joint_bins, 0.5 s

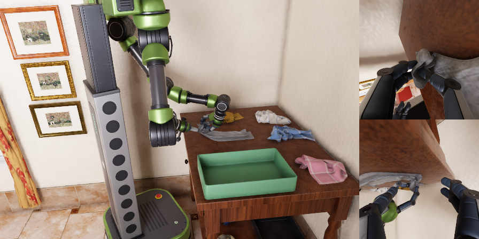R joints -69 -39 117 -66 -77 -17, 319 -64 824, 69 46 -56, -55 84 1, 89, tips 0 -54 146, 12 52 147, -12 53 147. L joints -45 28 57 -10 -99 146, 435 -20 804, -17 82 -54, 11 -53 -84, 0, tips 0 5 140, 12 -11 145, -12 -9 144. Torso joints 629. Base. Camera -327 -1252 1542, 39 81 -43, 89 -46 -5

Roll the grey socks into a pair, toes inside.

128 128 128 128 128 128 182 128 128 128 128 128 128 128 128 128 133 115 159 149 142 123 0 128 139 135 128 119 133 128 118 133 128 128 128 128
